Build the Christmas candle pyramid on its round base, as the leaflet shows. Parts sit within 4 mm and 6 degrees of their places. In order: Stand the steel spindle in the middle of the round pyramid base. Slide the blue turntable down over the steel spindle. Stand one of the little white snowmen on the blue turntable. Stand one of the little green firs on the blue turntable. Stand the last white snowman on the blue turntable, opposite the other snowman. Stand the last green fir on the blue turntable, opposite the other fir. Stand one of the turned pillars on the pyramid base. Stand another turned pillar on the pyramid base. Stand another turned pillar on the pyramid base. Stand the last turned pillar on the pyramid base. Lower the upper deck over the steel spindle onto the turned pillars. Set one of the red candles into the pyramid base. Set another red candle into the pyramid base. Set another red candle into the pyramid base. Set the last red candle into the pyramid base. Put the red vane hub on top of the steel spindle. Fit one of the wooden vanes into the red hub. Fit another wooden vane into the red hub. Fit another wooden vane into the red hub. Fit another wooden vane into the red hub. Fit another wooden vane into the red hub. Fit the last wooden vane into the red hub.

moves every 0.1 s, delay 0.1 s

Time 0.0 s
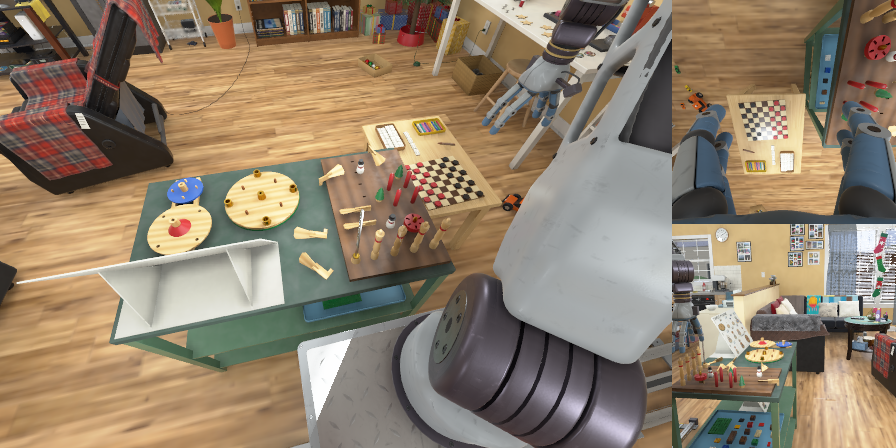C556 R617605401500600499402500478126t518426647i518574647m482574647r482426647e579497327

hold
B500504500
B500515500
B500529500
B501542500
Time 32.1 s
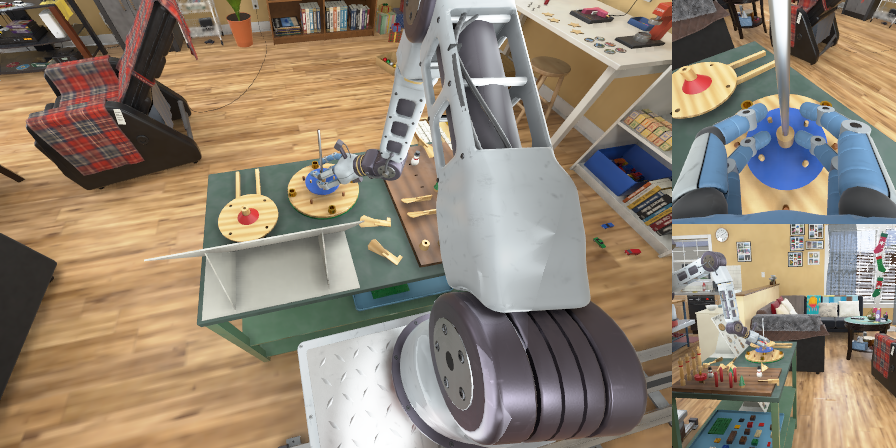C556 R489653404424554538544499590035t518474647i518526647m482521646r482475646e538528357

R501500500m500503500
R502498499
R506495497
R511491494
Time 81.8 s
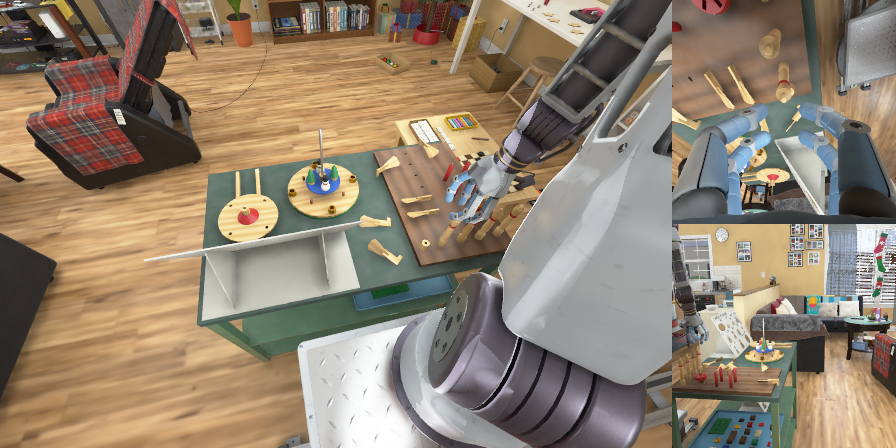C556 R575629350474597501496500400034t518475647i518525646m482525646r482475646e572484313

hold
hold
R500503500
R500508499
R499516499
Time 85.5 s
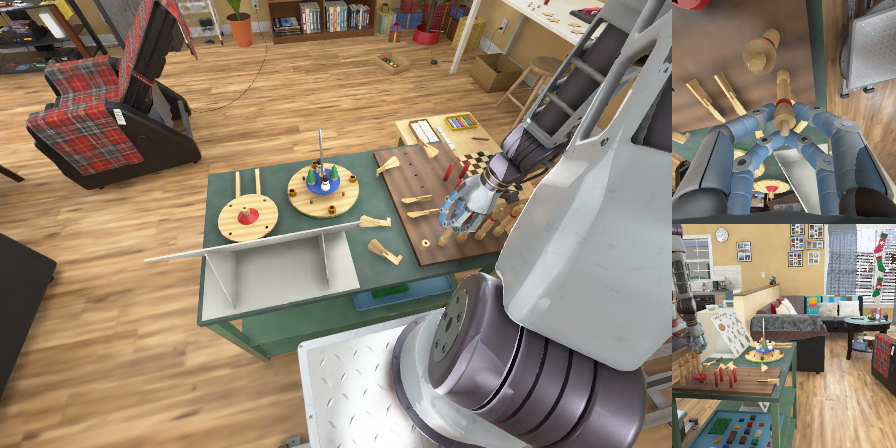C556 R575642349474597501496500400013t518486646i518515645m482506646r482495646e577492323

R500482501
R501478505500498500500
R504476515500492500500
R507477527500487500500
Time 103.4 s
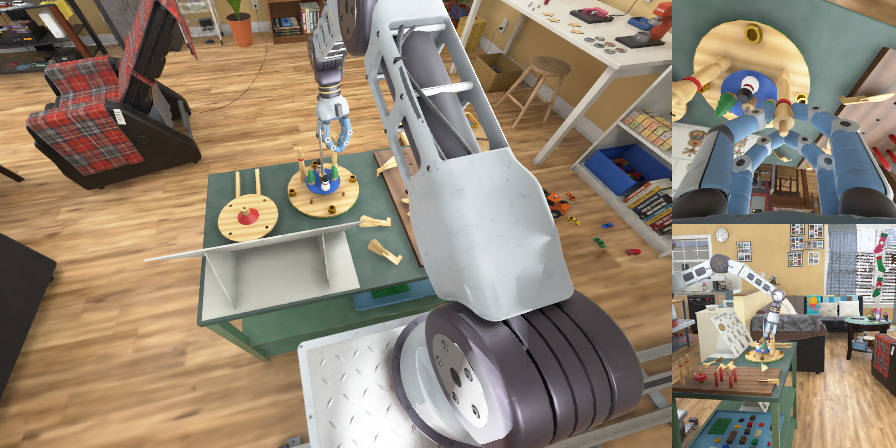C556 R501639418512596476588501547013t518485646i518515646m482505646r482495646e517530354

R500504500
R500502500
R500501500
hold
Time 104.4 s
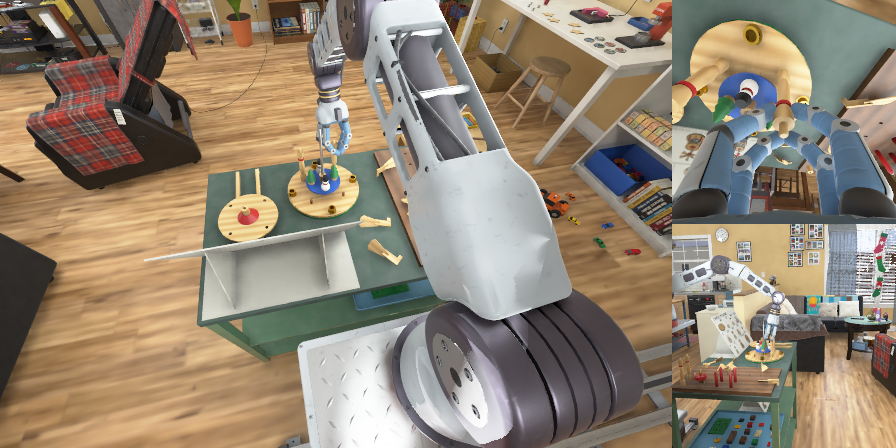C556 R501641418512596476588501547013t518486646i518514646m482505646r482495646e516532355

R500505500t500503499i500496499m500496498r500504498
Rt500499500i500501500m500501500r500499500
R500501500
Rt500499500i500501500m500501500r500499500
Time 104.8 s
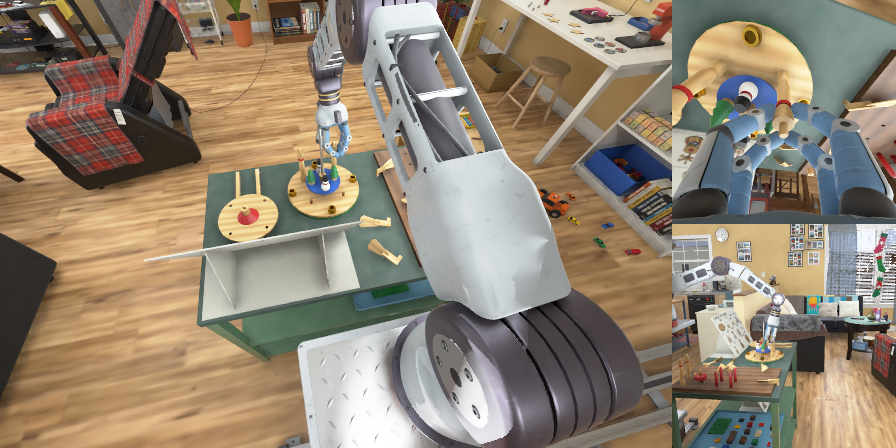C556 R501643418512596476588500547014t518485646i518515646m482507646r482494646e516533356

Rt500499500
Rt500497500i500503500m500502500r500498500
Rt500493500i500507500m500508500r500492500
Rt500492500i500508500m500514500r500486500
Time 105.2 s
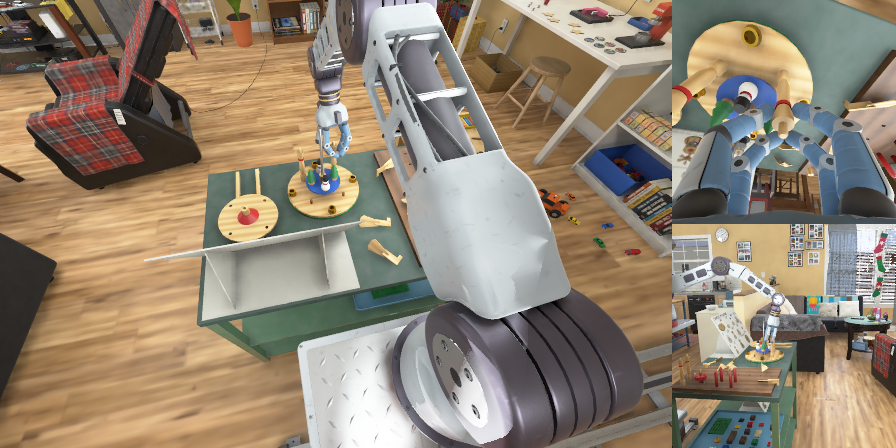C556 R501643418512596476588501547020t518482646i518518646m482508646r482492646e516534356

Rt500495500m500513500r500487500
Ri500502500
Rt500501500i500499500
hold
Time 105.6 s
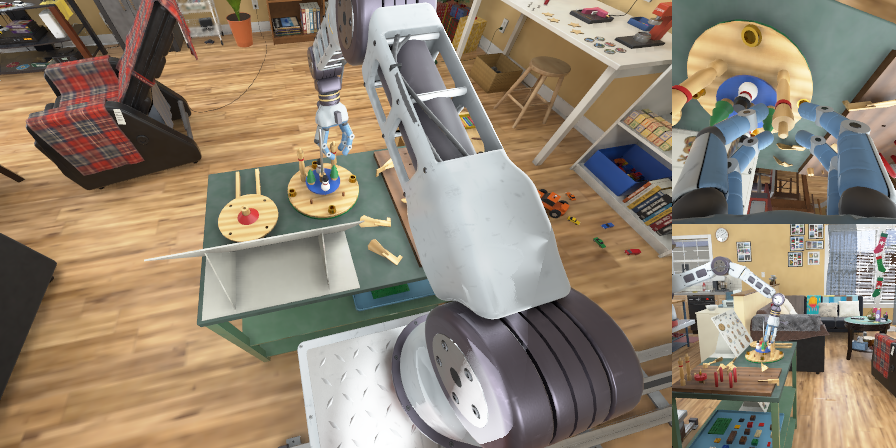C556 R501644418512596476588501547032t518476646i518524646m482521646r482479646e516534356

hold
R500498500
R500494500
R500486500
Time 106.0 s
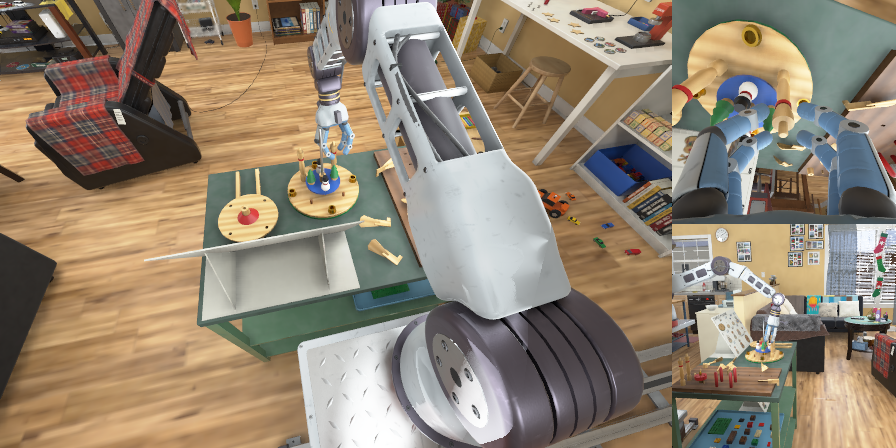C556 R501643418512596476588501547030t518477646i518523646m482523646r482477646e516533356

R502479499500502500500t500498500i500502500m500502500r500498500
R509472495500505500500
R517469490501510500500r500498500
R529468483502517501500
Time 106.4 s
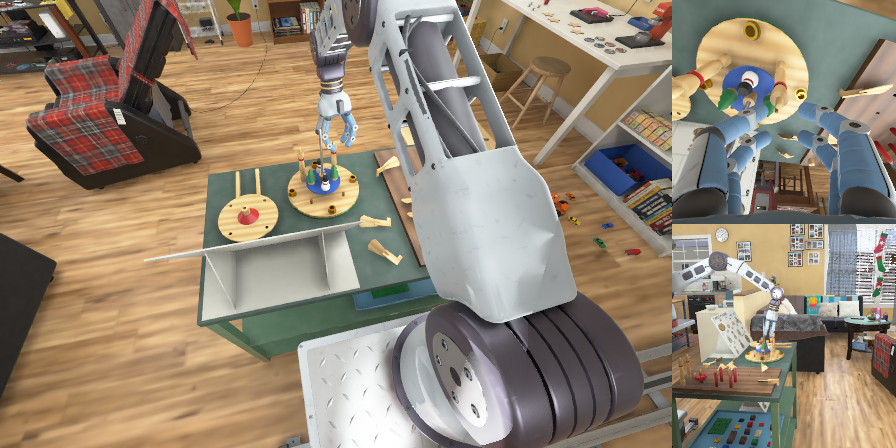C556 R503633417511597476591500542033t518475646i518524646m482524646r482476646e518527353

R539470477502523501500
R547472472502528500500
R550475470502530500500
R553479468502530500500
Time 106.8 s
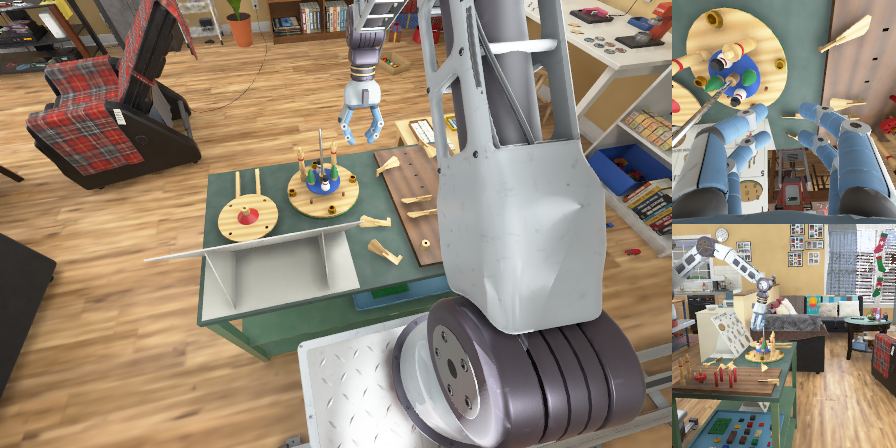C556 R518622408503597477599500512034t518475646i518524646m482524646r482475646e530508344

R553484467502531500500
R554489467502531499500
R555493467502530499500
R555497466501530499500
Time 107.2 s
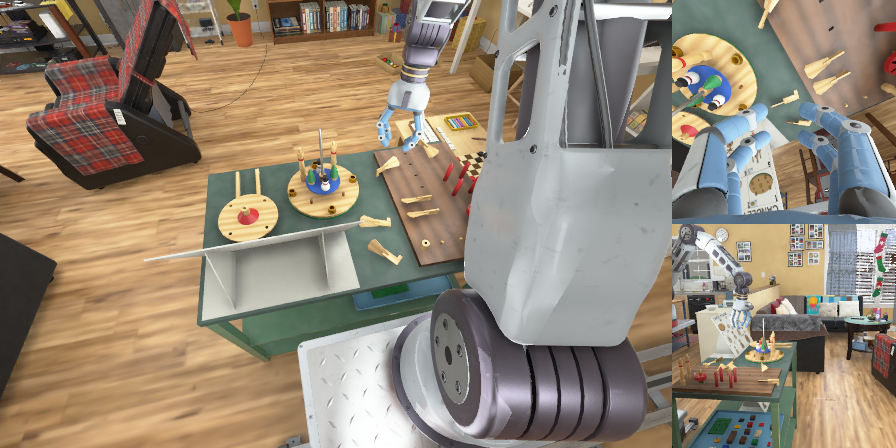C556 R544614392492598483592501460034t518475646i518525646m482524646r482475646e545493332

R555500466501530498500
R555504466502530497500
R555507466502530497500
R554513467501530498500
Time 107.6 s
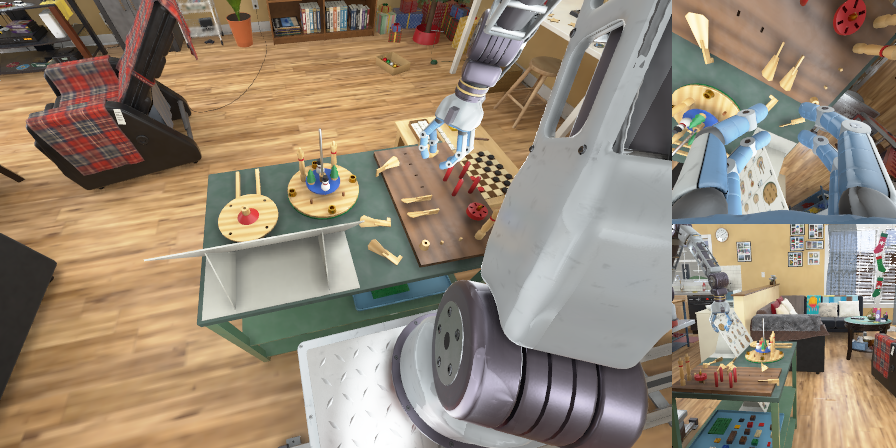C556 R565614379489599490569500427034t518475646i518525646m482524646r482475646e557485321

R552518468501530498500
R551522469500530497500
R549523470500529497500
R542522474500525497500
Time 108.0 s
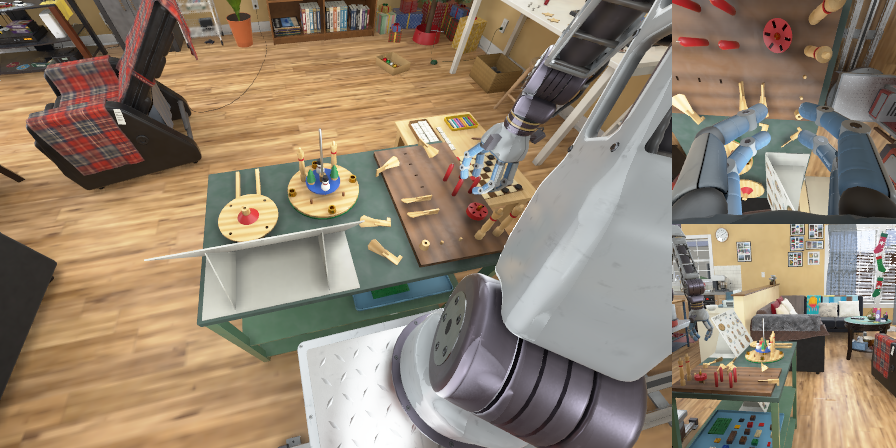C556 R591623363489599497523500403034t518475646i518525646m482524646r482475646e570484315

R534518478500520497500
R522512487500513498500
R511506493500507499500
hold
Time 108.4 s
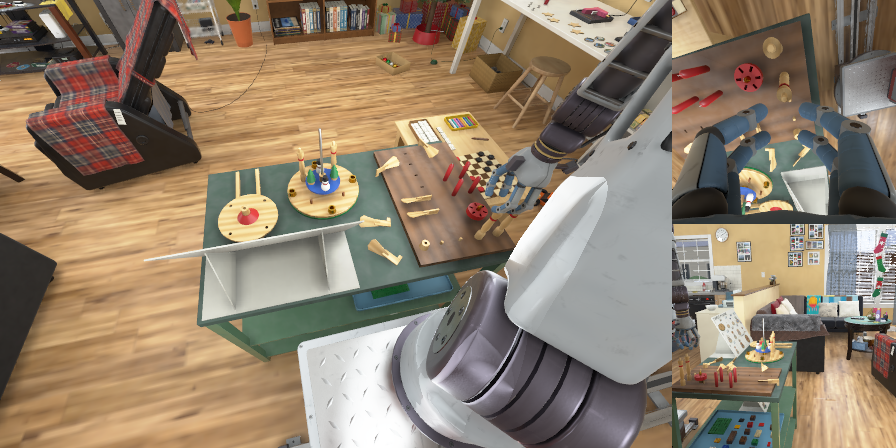C556 R604630355491600500497500400034t518475646i518525646m482524646r482475646e580487313

R501500499
R500500500
hold
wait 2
R500503500
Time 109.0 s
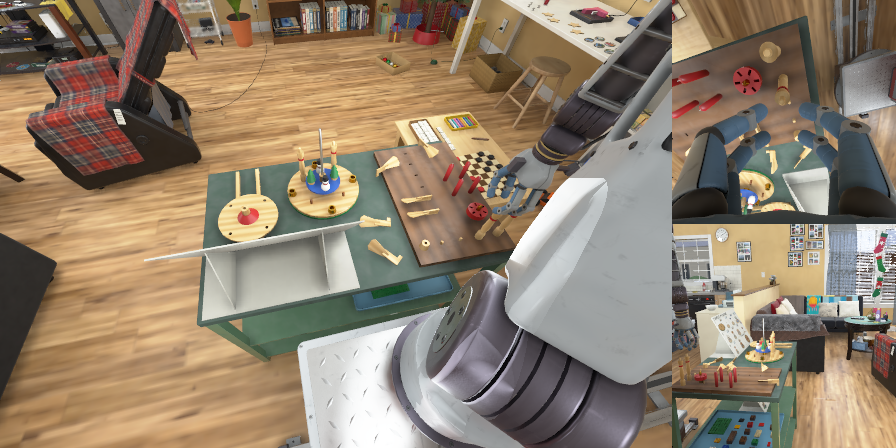C556 R604630355491600500496500400034t518475646i518525646m482524646r482475646e581487313

R500508501
R500516501
R499523501
R500524500
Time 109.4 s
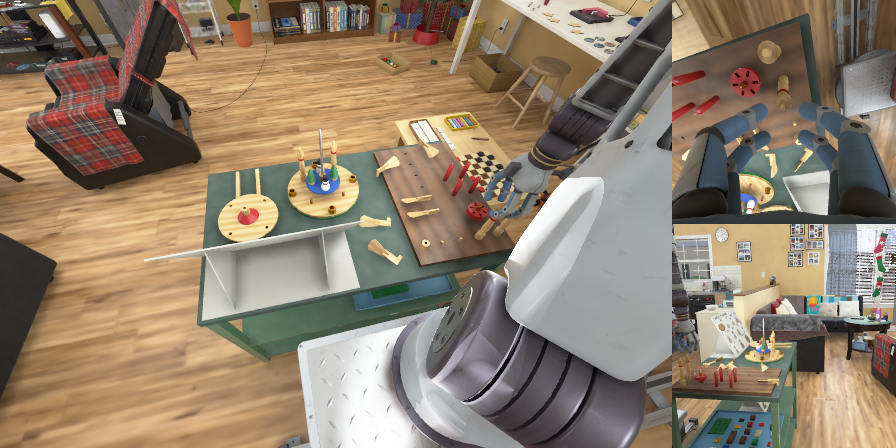C556 R604634355491600500496500400034t518475646i518525646m482524646r482475646e583489316

R500522500t500501500i500499500m500499500r500501500
R500516500t500504500i500496500m500496500r500504500
R500510500
R500505500t500504500i500496500m500496500r500504500
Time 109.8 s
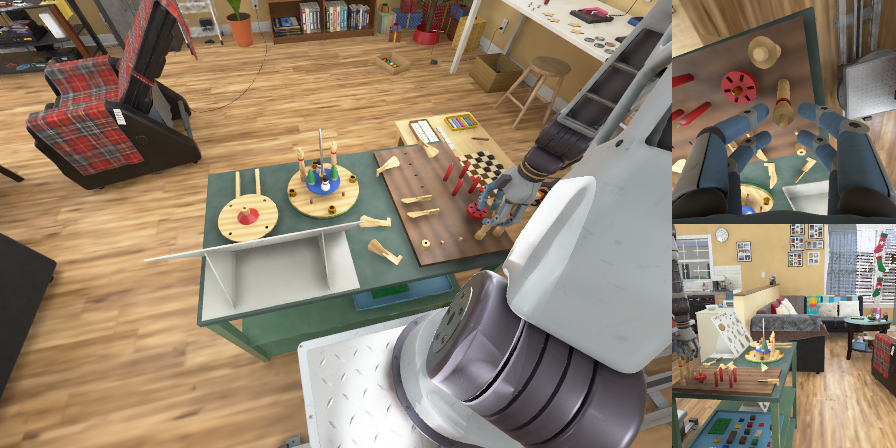C556 R604643355491600500496500400029t518477646i518523646m482523646r482477646e586495321

Rt500501500
Rt500505499i500492498m500492498r500509498
Rt500502500i500499500m500498500r500502500
Rt500503501i500497501m500496501r500504501
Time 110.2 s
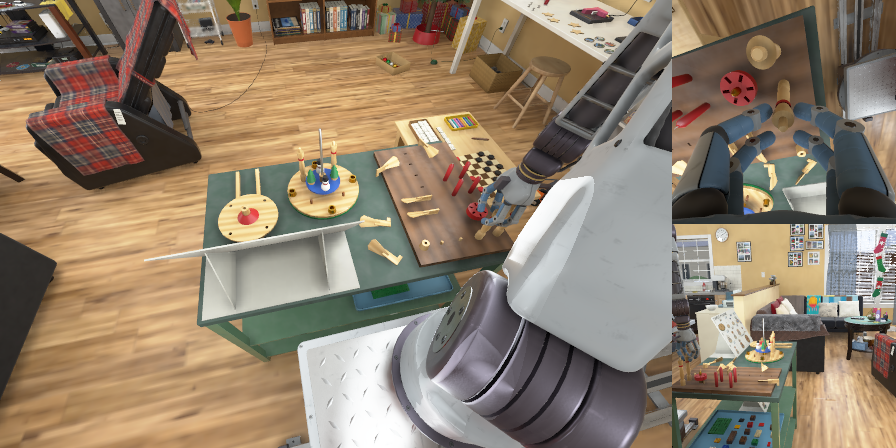C556 R604644355491600500496500400022t518480646i518519646m482519646r482481646e587496322

Rt500503501i500498501m500498501r500502501
Rt500504501i500497501m500496501r500504501
Rt500505500i500495500m500495500r500505500
Rt500500499i500500499m500495500r500505500
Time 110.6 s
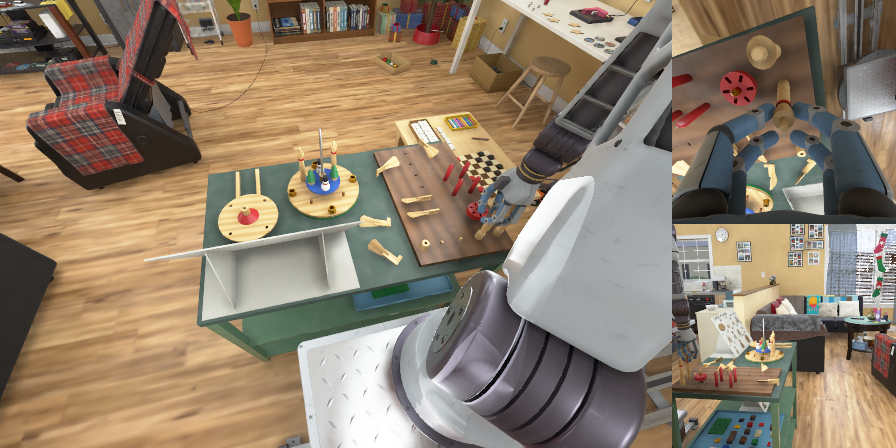C556 R604644355491600500496500400016t518484647i518516647m482514647r482486647e587496322

Rt500499499i500500499m500494499r500506499
Rm500494500r500506500
Rm500495500r500505500
Rt500501500i500499500m500499500r500501500
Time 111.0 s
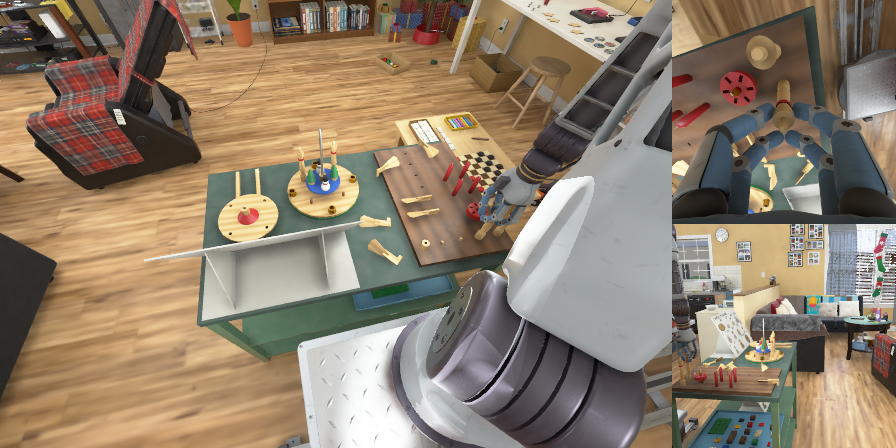C556 R604644355491600500496500400017t518483647i518517646m482508646r482492646e587496322

Rt500506498i500492497m500493496r500507496
Rt500510496i500486495m500487493r500513493
Rt500512495i500483493m500484492r500516492
Rt500511496i500484494
hold
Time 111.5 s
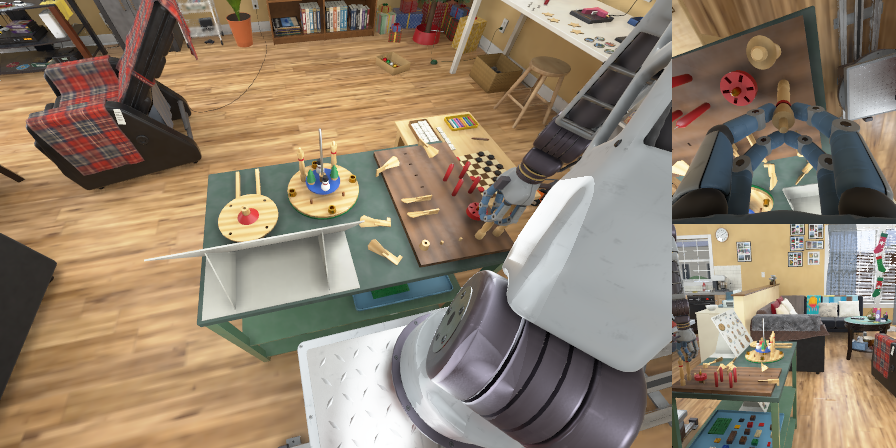C556 R604644355491600500496500400013t518485646i518514646m482505646r482495646e587496322

Rm500486493r500514493
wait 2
R500498500
R500497500
R500493500
R500489500
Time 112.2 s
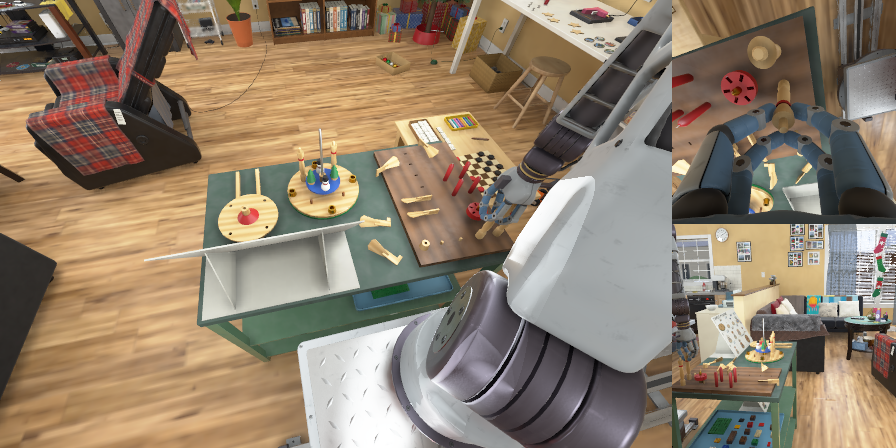C556 R604643355491600500496500400013t518485646i518514646m482505646r482495646e586496321

R499483500
R496480500500498500500
R488480503500492500500
R477483506499486500500
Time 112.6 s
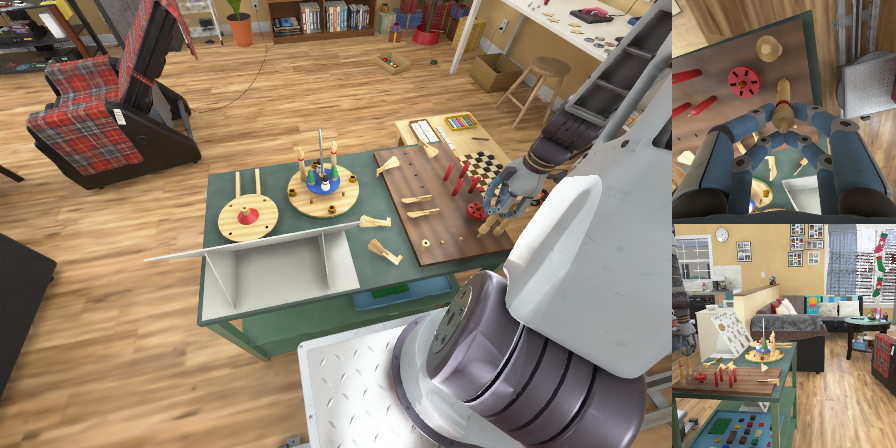C556 R603636356491600500499500400013t518485646i518514646m482505646r482495646e583491318

R463488510499477500500
R452493513500470500500
R444497514500465500500
R441498515500463501500
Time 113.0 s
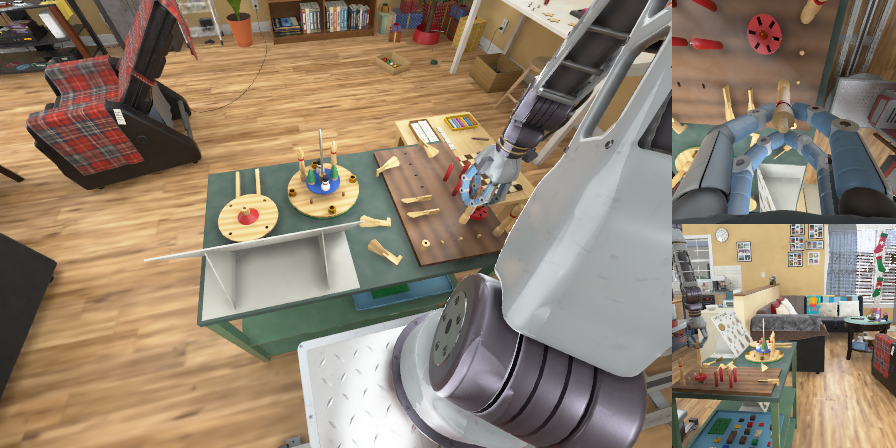C556 R588631359492600497530500405013t518485646i518514646m482505646r482495646e572487318

R440498516500463501500
R440498515500463500500
R439498515500462500500
R440499515500462501500
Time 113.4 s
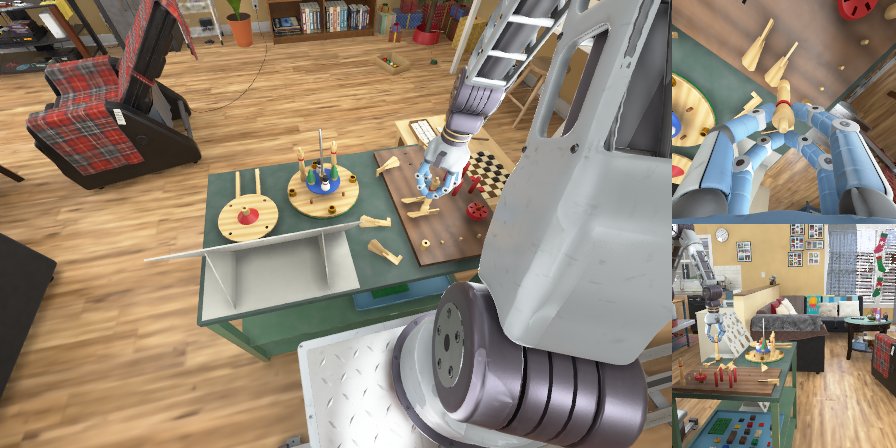C556 R562630366495600493576499435013t518485646i518514646m482505646r482495646e556486323

R440499515500463501500
R440498515500463501500
R440498515500463501500
R440498514500463501500
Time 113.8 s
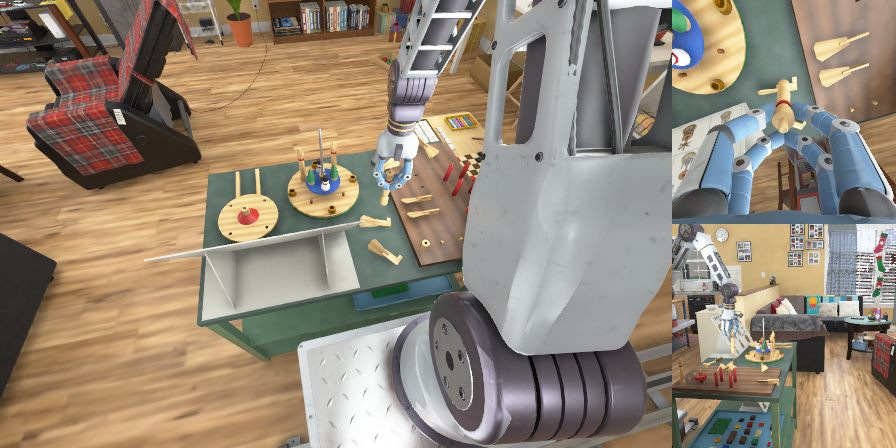C556 R536630372500600491599499488013t518485646i518514646m482505646r482495646e540488326

R440499514500462501500
R440499515500462501500
R441499515500463500500
R443499514501465500500
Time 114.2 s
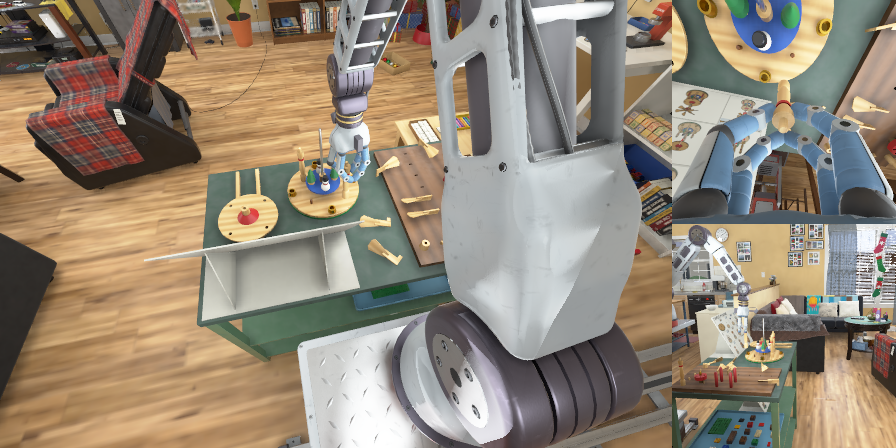C556 R507629380505600492586500550013t518485646i518514646m482505646r482495646e524492328

R450503512501469501500
R460506509500475501500
R475509506500484501500
R487511503500492500500
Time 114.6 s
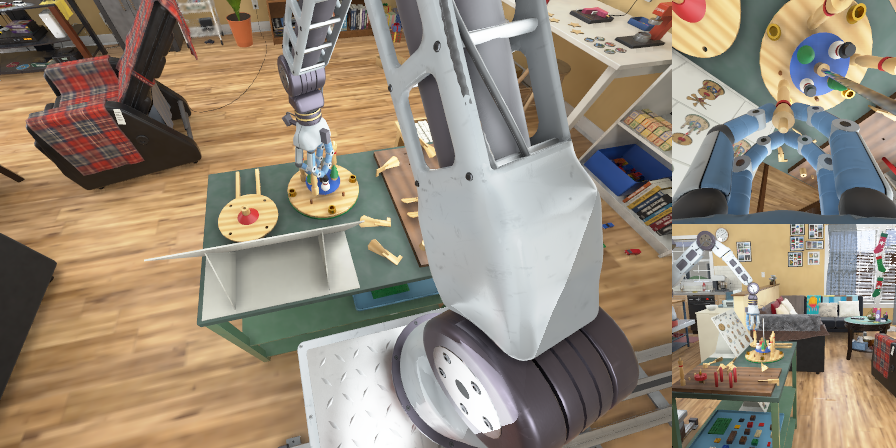C556 R487631384508600495557500582013t518485646i518514646m482505646r482495646e511498330

R495508502500497500500
R499505500
hold
hold
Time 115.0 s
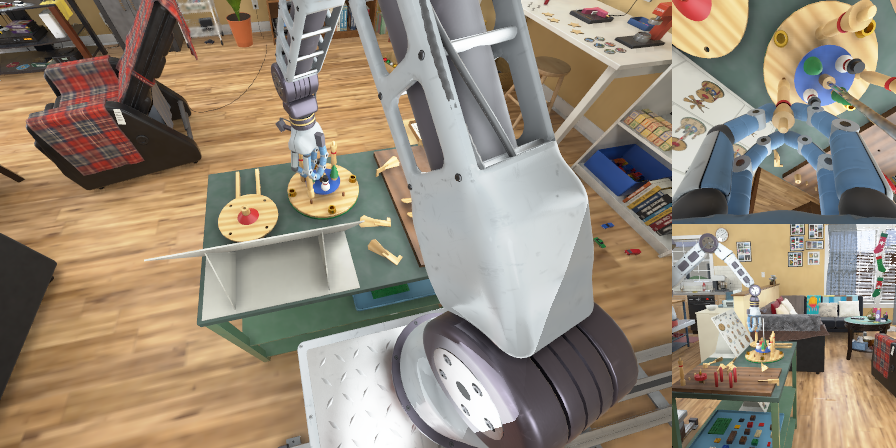C556 R485634385508600495553500585013t518485646i518514646m482505646r482495646e508501332

hold
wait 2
R500502501
R499505501
R499509501
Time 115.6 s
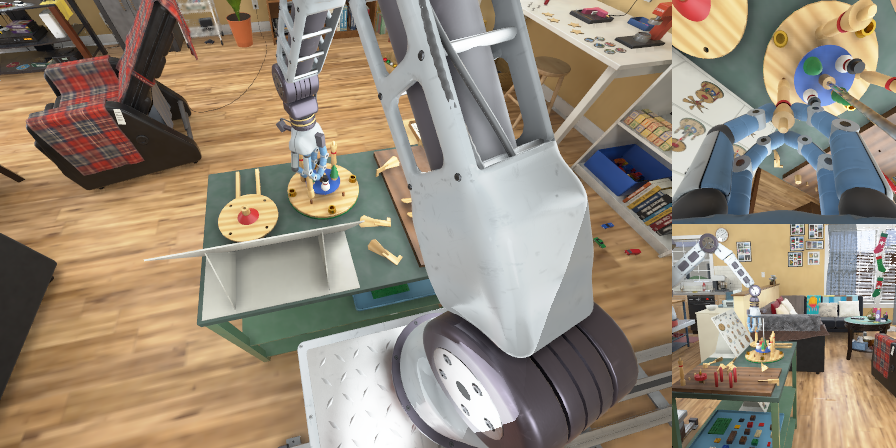C556 R485634385508600495554500584013t518485646i518514646m482505646r482495646e508501332

R499512501500500501500
R500513501
R500511501
R500507500
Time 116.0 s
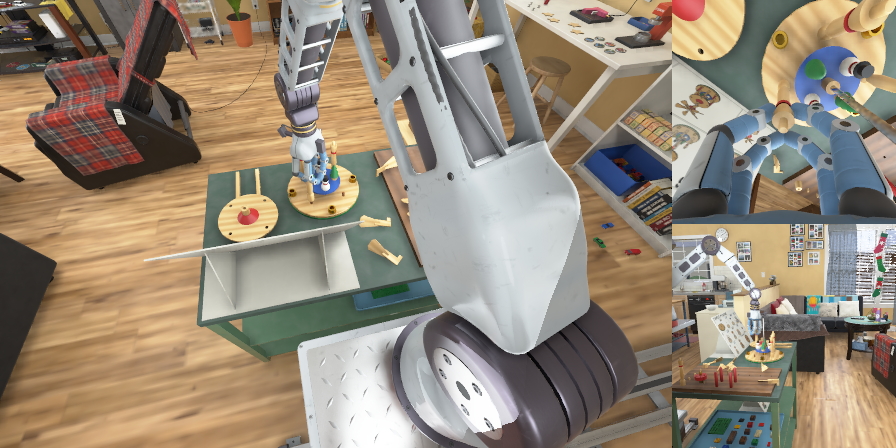C556 R484639385507600495554501584013t518485646i518514646m482505646r482495646e507504334

R500504500
R500502500
hold
hold
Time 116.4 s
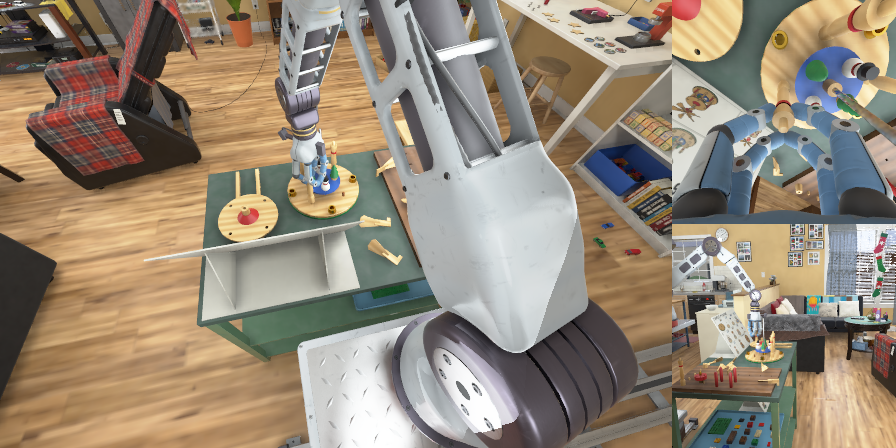C556 R484641385507600495554501584013t518485646i518514646m482505646r482495646e507505335

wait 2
R500500499
R501501499
R501504499
R500507499499500500500
R500506500
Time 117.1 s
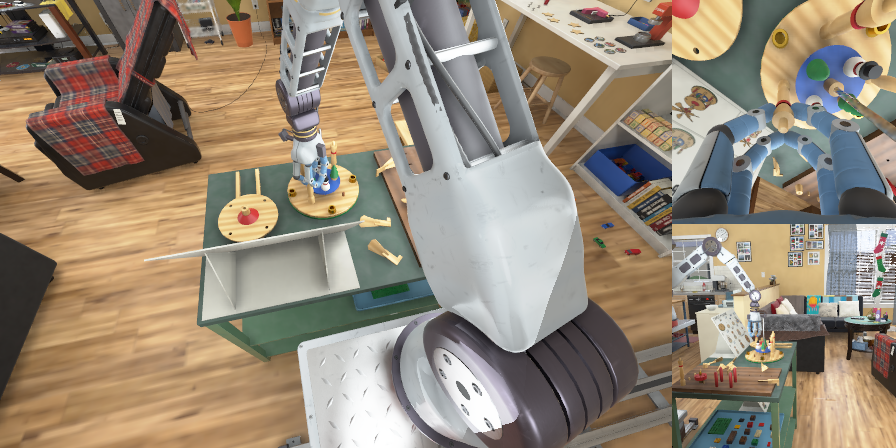C556 R485642385507600495554501584013t518485646i518514646m482505646r482495646e507505335

R500504500t500508497i500488496m500489495r500511495
Rt500503499i500496499m500496499r500504499
Rt500499500i500501500m500501500r500499500
hold
Rt500499500
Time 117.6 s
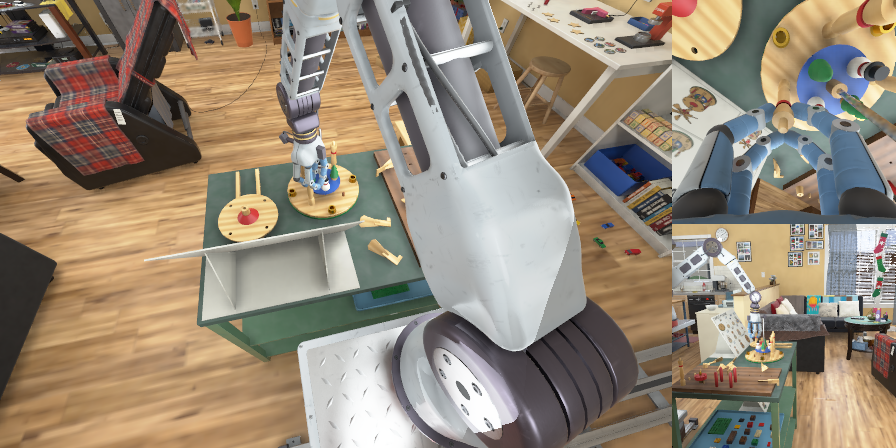C556 R485644385507600494554501584016t518484646i518516646m482507646r482493646e506507336

Rt500499500i500501500m500501500r500499500
Rt500497500i500503500m500503500r500497500
Rt500493500i500507500m500509500r500491500
Rt500493500i500508500m500514500r500486500
Ri500505500
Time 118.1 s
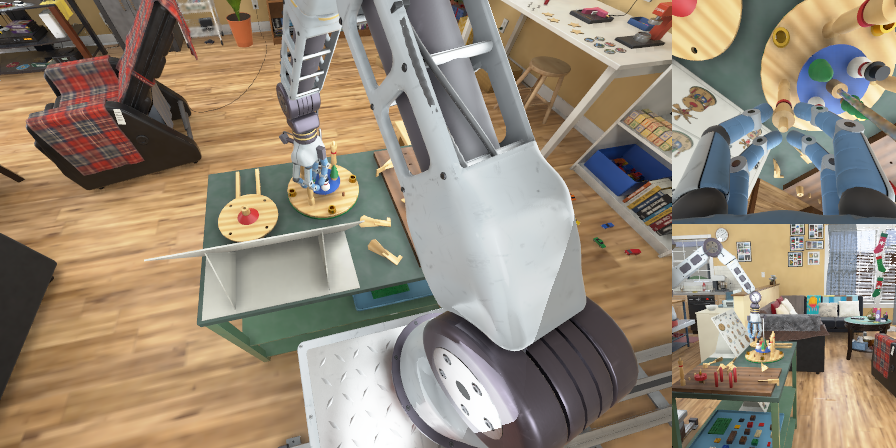C556 R485644385507600494554501584026t518479646i518520646m482512646r482488646e506507336

Rt500499500i500502500
Rt500501500i500499500r500496500
Ri500499500m500502500
hold
hold
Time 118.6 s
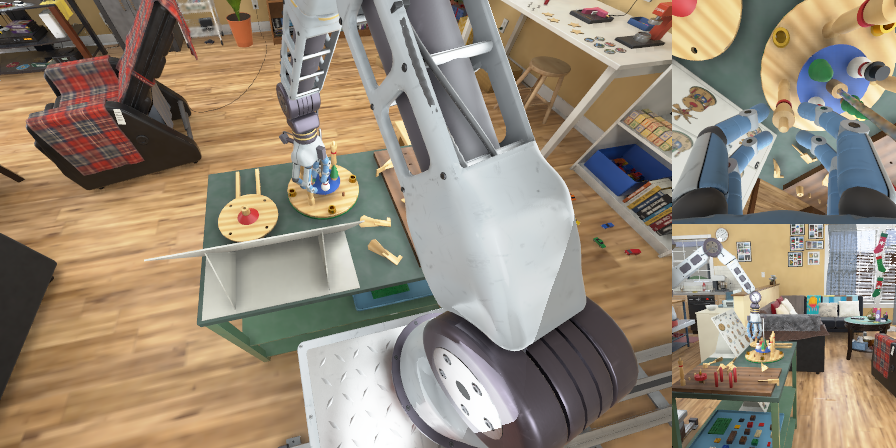C556 R485644385507600494554501584030t518477646i518523646m482523646r482477646e506507336

R500498500
R500495500
R501487500
R502480499500501500500t500498500i500502500m500502500r500498500
R509476495500506500500
